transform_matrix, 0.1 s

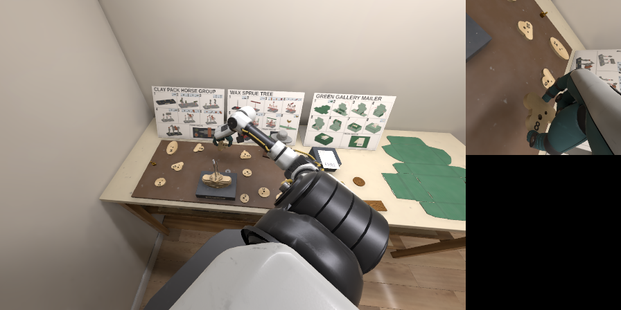R 477 -421 109, 11 -13 -98, 74 67 0, 30, tips 15 17 124, 15 80 125, 6 45 63, -10 41 57, -21 41 51. Base. Head -45 50. Camera 45 -60 694, 45 -45 -77, -71 -71 0
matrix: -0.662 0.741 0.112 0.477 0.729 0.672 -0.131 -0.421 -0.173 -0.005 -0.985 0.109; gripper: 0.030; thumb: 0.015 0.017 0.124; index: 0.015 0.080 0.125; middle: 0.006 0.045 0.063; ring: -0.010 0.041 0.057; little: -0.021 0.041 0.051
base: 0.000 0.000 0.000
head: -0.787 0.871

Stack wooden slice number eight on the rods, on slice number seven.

matrix: -0.526 0.846 0.088 0.480 0.833 0.533 -0.148 -0.414 -0.172 -0.005 -0.985 0.121; gripper: 0.015; thumb: 0.016 0.029 0.122; index: 0.016 0.068 0.124; ring: -0.010 0.042 0.056; little: -0.021 0.042 0.051
head: -0.786 0.872
